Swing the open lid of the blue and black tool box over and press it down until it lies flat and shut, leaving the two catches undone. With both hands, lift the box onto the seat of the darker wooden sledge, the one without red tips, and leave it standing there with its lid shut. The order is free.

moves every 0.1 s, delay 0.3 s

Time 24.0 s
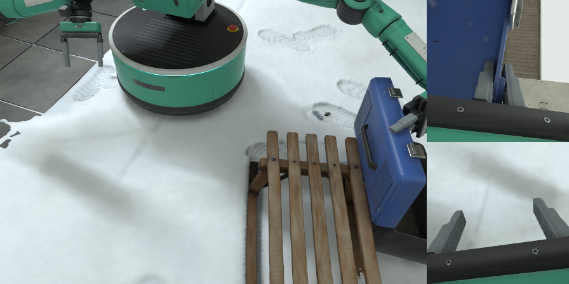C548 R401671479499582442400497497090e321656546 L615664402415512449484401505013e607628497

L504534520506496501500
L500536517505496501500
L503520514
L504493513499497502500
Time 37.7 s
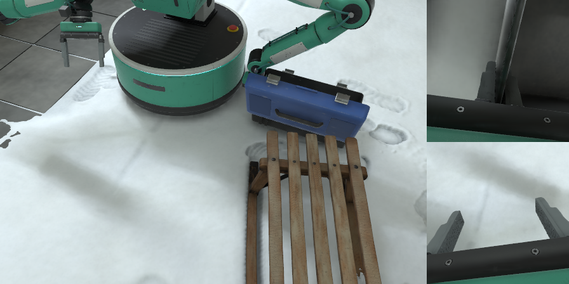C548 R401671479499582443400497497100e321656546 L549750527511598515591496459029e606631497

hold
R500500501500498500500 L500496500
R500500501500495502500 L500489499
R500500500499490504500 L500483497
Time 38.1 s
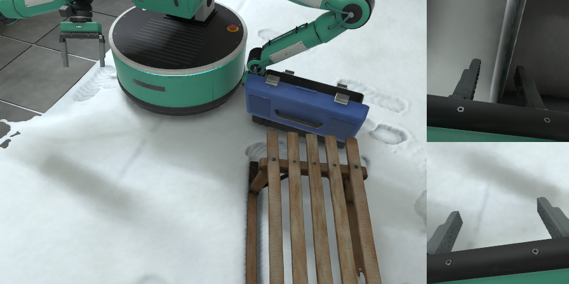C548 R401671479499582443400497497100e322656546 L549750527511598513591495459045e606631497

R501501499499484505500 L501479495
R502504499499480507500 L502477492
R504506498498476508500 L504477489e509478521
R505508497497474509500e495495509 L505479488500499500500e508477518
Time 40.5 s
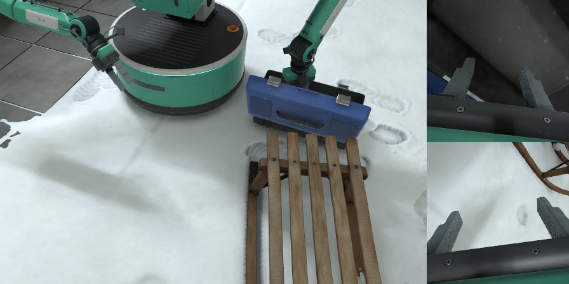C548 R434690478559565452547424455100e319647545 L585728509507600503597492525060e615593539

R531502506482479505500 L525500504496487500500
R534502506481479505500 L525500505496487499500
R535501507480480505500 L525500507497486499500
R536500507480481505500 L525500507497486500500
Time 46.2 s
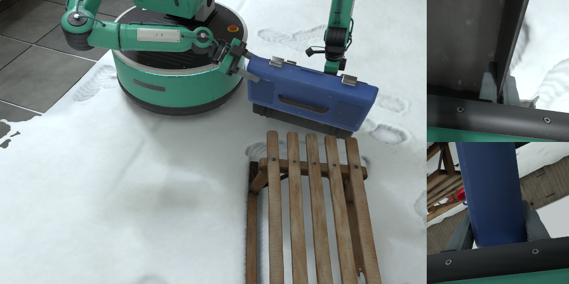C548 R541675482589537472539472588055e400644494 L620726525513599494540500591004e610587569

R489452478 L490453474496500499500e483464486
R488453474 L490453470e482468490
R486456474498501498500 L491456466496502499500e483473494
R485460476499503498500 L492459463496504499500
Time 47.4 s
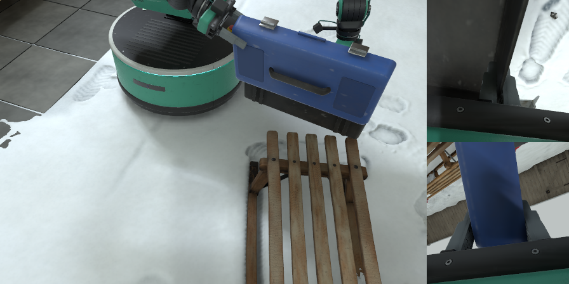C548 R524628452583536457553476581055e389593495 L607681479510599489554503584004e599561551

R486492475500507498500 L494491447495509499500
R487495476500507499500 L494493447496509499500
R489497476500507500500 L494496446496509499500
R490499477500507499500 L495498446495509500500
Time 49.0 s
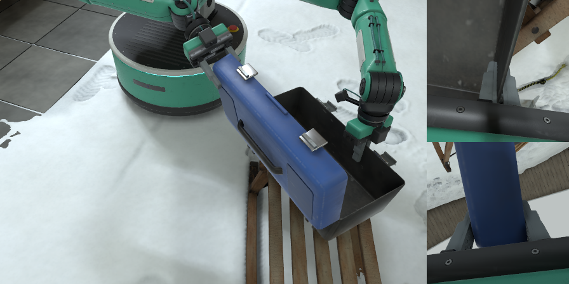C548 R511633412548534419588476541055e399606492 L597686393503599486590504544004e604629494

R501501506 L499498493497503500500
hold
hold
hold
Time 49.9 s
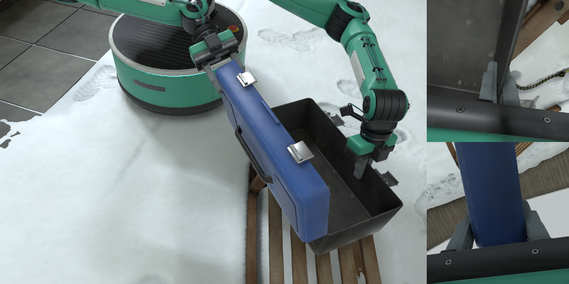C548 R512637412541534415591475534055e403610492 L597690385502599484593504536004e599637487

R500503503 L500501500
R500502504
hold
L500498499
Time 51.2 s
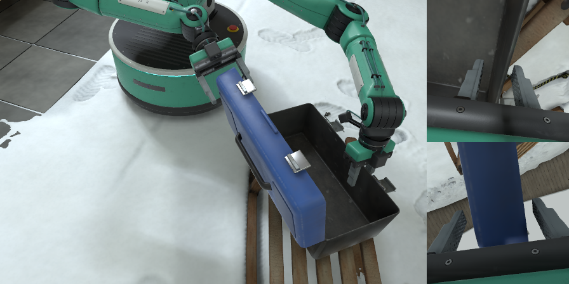C548 R512641412542534416590474535090e403612491 L597694385501599483593505535040e599637487

R486490525 L499488501
R481488533 L498485501
R473487541501501501500 L497480500
R465489546503502503500 L495477499
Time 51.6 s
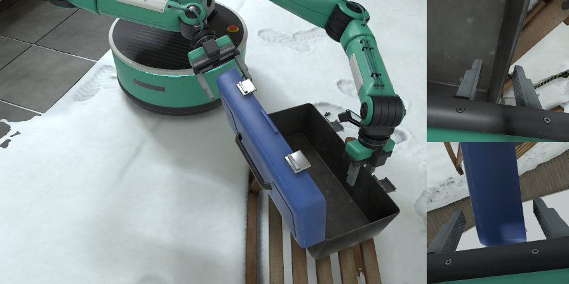C548 R510640417543534416590475536090e397610492 L597693385501598482593505535040e600636488

R456493545505503504500 L494475499
R450497540507504505500 L493476499
R445500535508504506500 L492477499
R441502532509504506500 L491479499
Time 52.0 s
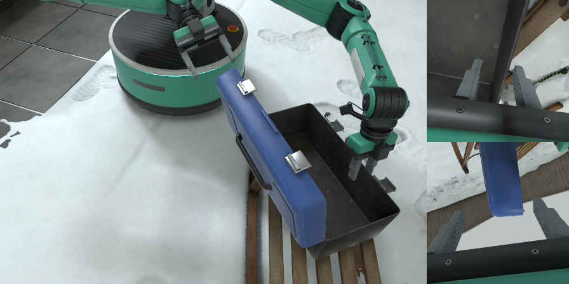C548 R498636435541538417591476534090e382604494 L595685384501598482593505535040e599635487

R439503528509505506500 L490479498
R438504525509505506500 L490480498
R438504524508504506500 L490481498
R436504524509504506500 L490480498500500499500
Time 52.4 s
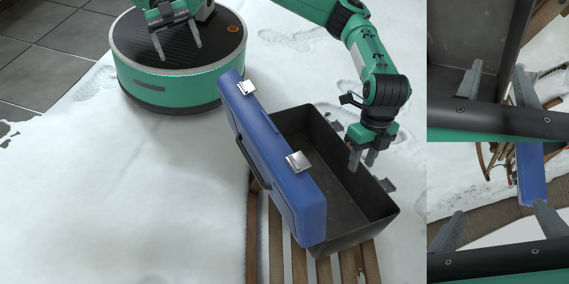C548 R474636449532550420595480526090e362597502 L592676384501598482593505535040e598634485

R437504523509505507500 L490479498500500498500
R437504523509505507500 L489478498500500498500
R437504523509504506500 L487477497500500498500
R436503524509505506500 L485473497500500497500
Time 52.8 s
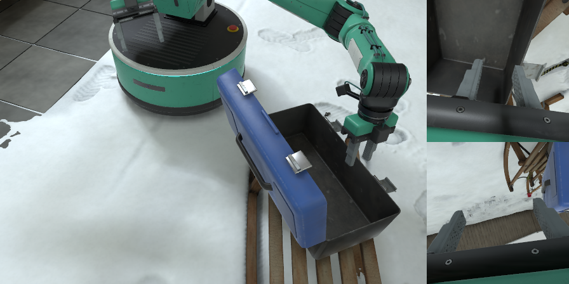C548 R448638459523561425597486518090e342593516 L587668382502598482593504535040e596634482

R437502526510505507500 L481468496500500496500
R440502527510505508500 L477463495501500495500
R450502524509505507500e478494539 L470457493501500494500
R463501519508505506500 L464452491501500493540
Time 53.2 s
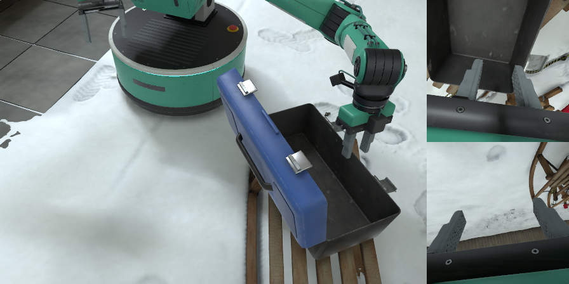C548 R421640469512572432599493510090e324590536 L582657381506598483594501535040e591633476

R479499511506503504500 L460453490500500492540e469478471
R490499506504502502500 L455456490501500492540e471465474
R497499503e501499500 L453460490501500492520e473457479
L449465489501501492500e470457482
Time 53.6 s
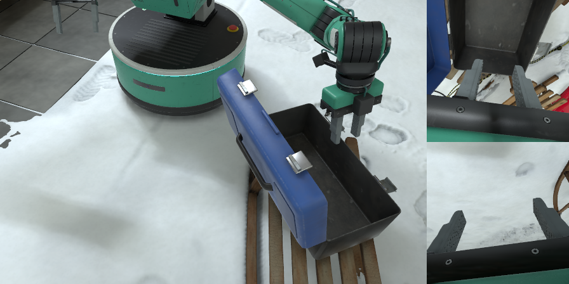C548 R402640479501581441600501503090e317588548 L568639377514598484593492535059e579628464

L446473488500501493500e464462480
L445480488500501494500e460469481
L449490489500500495500e460480483
L456497491500500497500e465486486
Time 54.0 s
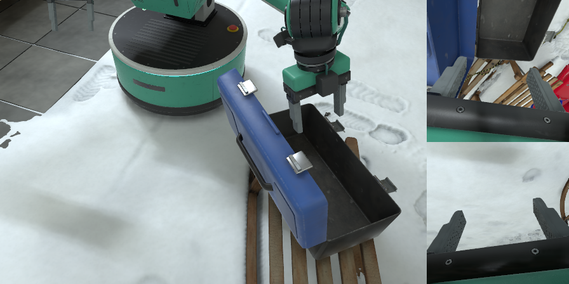C548 R401640479499582443600503502090e317588549 L547623372526595485592480534080e566610455

L469504493e477491492
L481505495
L492505498500500500500
hold
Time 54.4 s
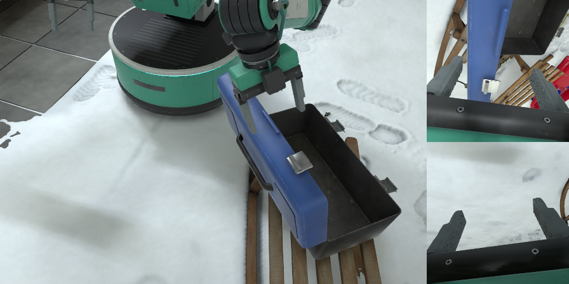C548 R401640479499582443600503502090e317588549 L527620368532594486590474534089e552603450

hold
hold
L502504499
L506511499
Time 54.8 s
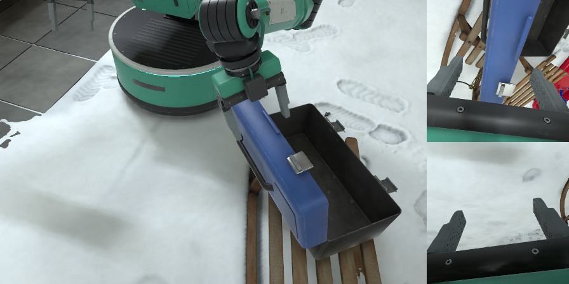C548 R401640479499582443600502502090e317588549 L524622367532594486590474534089e551603450

L510520498
L512525497500500501500
L512529496
L511528496
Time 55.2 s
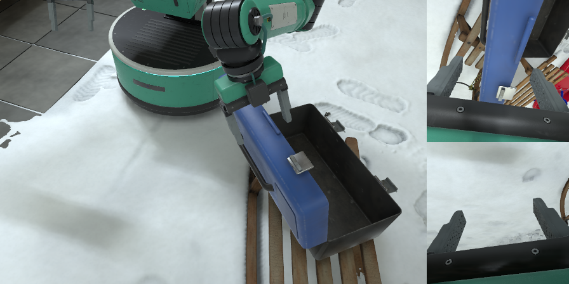C548 R401640479499582443600502502090e317588549 L526627366532594486590474534089e553605450

L508522497
L505515499
L503506500
hold
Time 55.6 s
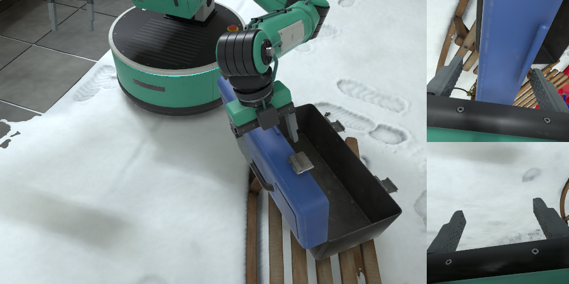C548 R401640479499582443600502502090e317588549 L530639364532594486591475534089e556611451

hold
L500499501500500500460
L500499501500500500460
L500499501500500500460
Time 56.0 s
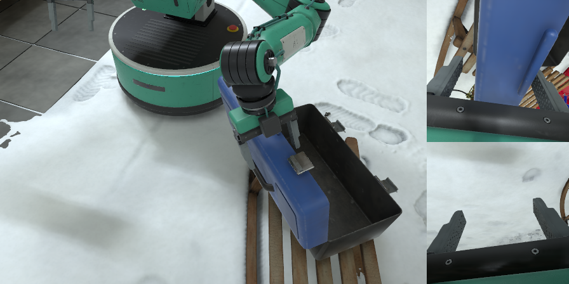C548 R401640479499582443600502502090e317588549 L531641364532594486591475534089e557612451

L499498501500500500460
L499498500500500500490
L499499500500500500490
L499499501500500500490
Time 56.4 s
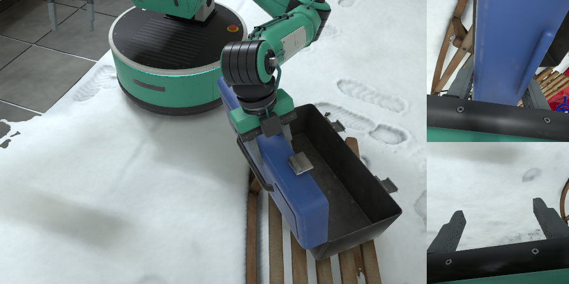C548 R401640479499582443600503502090e317588549 L532641364531594486591475534055e557613451

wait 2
L503497502499500502500
L508495504497500505500
L514493506496500510500e524500511
L519492508495499513500
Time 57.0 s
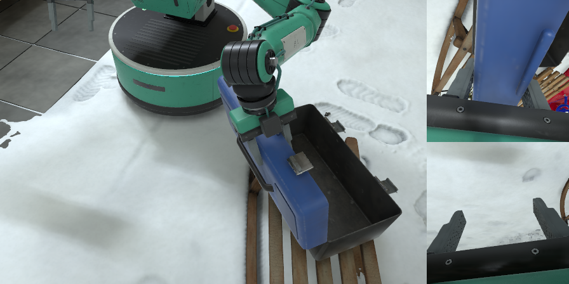C548 R401640479499582443600502502090e317588549 L532641364530594485591476534055e558613451

L523492510494500515500
L525493511494500516500
L525495511495500515500
L522497510495499513500
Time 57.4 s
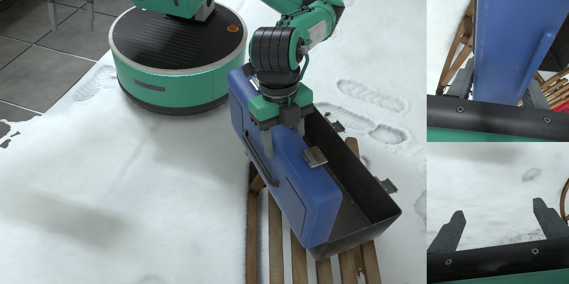C548 R401640479499582443600502502090e317588549 L539638367512597478594496535055e571614458

L517498508496499509500
L512498506498499506500
L507499504
hold
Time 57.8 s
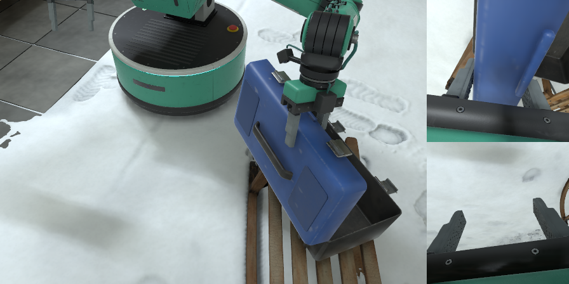C548 R401640479499582443600503502090e317588549 L548637370492595470592519534055e584617468

hold
L500498501500500499500
hold
L501498502
L504499503499500502500
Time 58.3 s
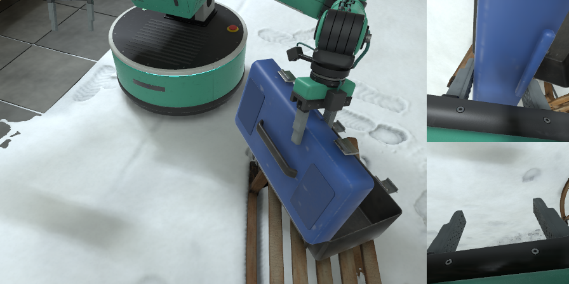C548 R401640479499582443600502502090e317588549 L550637371489595470591522535055e586618469

L509499505498500505500
L514500507497500508500
L518502508496500510500
L523504510495500514500
L526507512494500516500
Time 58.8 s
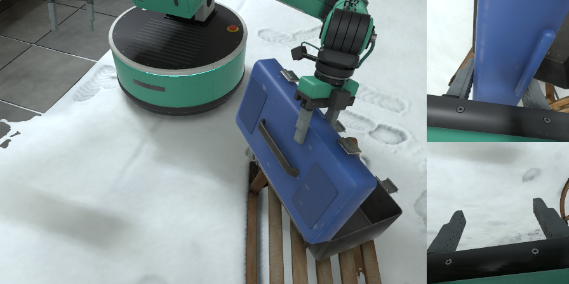C548 R401640479499582443600502502090e317588549 L552637372483593467590528534055e590619474

L528510513493499518500
L529513513494499518513
L531516513495499516500
L533517513495499514524
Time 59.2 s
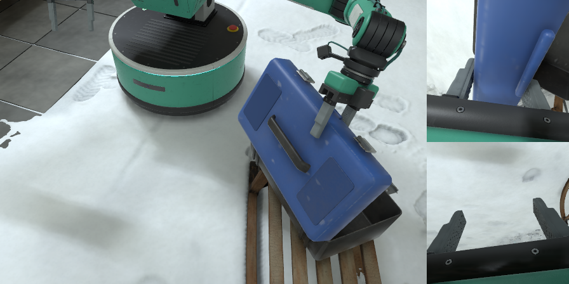C548 R401640479499582443600502502090e317588549 L562640375461583459580552529055e602620488

L534522513496499509500
L531528512499499504500
L524532509
L517532507
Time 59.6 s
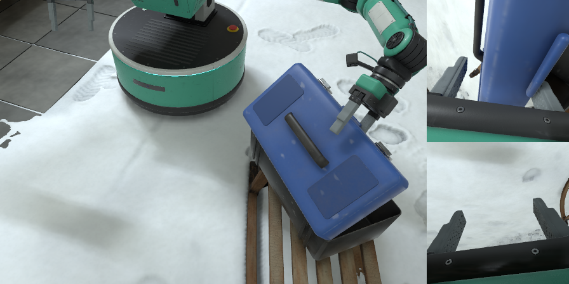C548 R401640479499582443600502502090e317588549 L575647381443567452565572525092e609617501

L512527505
L512521505
L514516506
L517513508
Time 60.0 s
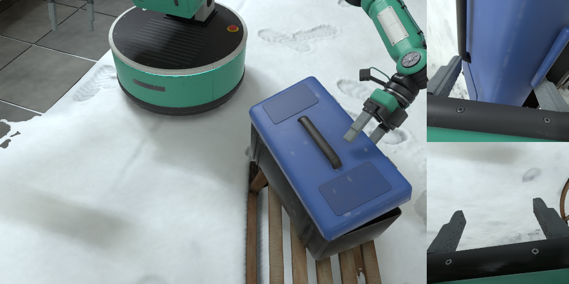C548 R401640479499582443600502502090e317588549 L585661384442566452563574525092e610617503

L517513508
L515513506
L510514504
L504513502
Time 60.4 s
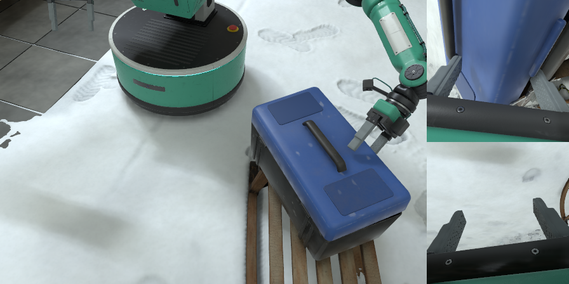C548 R401640479499582443600503502090e317588549 L591669387442566452563573525092e610616504

L501508501
hold
hold
L503498504
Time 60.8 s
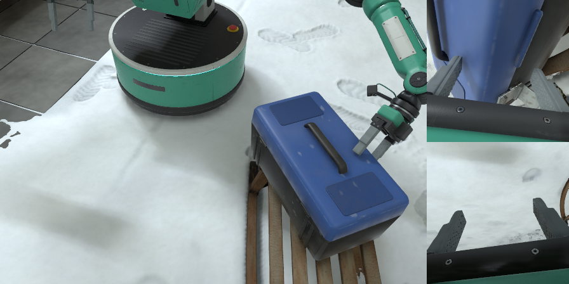C548 R401640479499582443600502502090e317588549 L595674388442565451563574525093e610617504

L506491508
L510478513
L511466517e507491519
L509456522e508488525
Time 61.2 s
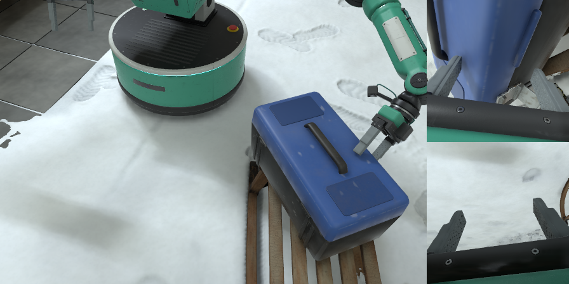C548 R401640479499582443600503502090e317588549 L596674389442566452563574525091e611616505

L505452524e508488526
L501454523e506487525
L497461519
L496471514
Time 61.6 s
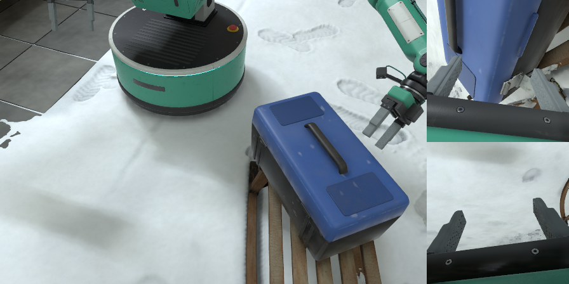C548 R401640479499582443600503502090e317588549 L600659396443566452563573525091e614611515

L496480510
L497489505
hold
hold
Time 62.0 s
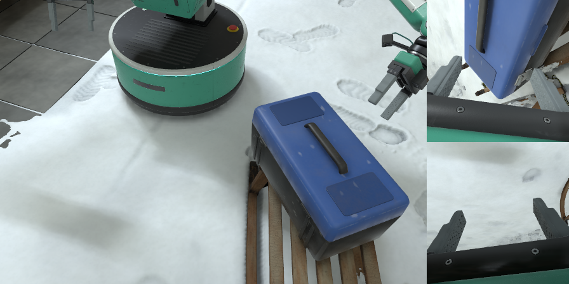C548 R401640479499582443600502502090e317588549 L599645403443566452563573525091e615607522

hold
hold
hold
hold
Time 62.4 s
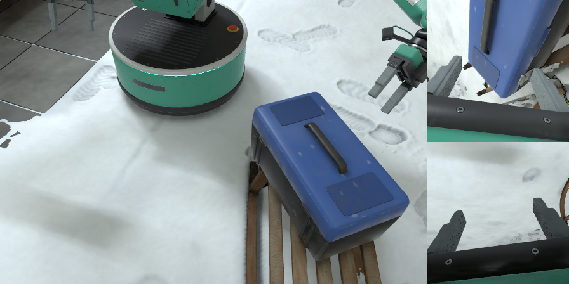C548 R401640479499582443600503502090e317588549 L599643404442566452563573525091e615607523

hold
hold
hold
hold
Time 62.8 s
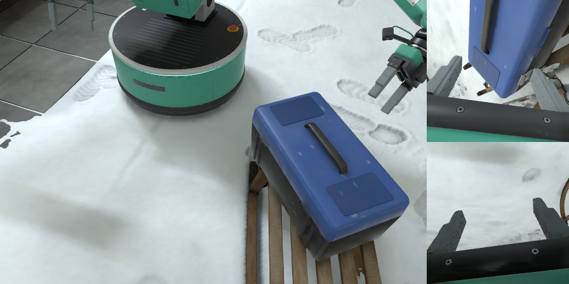C548 R401640479499582443600503502090e317588549 L599643404442566452563573525091e615607523

hold
hold
hold
hold
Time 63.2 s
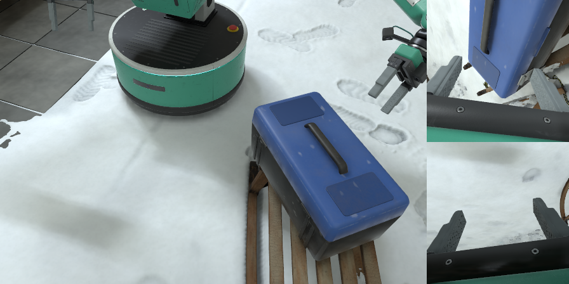C548 R401640479499582443600503502090e317588549 L599643404442566452563573525091e615607523

done
